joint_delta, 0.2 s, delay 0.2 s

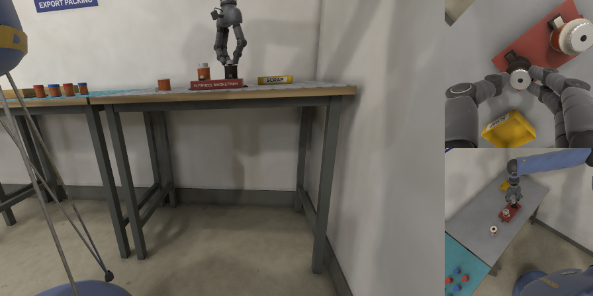R joints 110 17 -113 95 -72 17 81, 793 -4 909, 1 0 -100, 8 100 0, 28, tips 0 -25 176, 15 25 178, -15 25 178. Torso joints 604. Base. Camera 107 -602 845, 68 66 -31, 69 -73 -5

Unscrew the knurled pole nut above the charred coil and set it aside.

R530487452503549528080485t500510497i500491497m500492498 B500500500
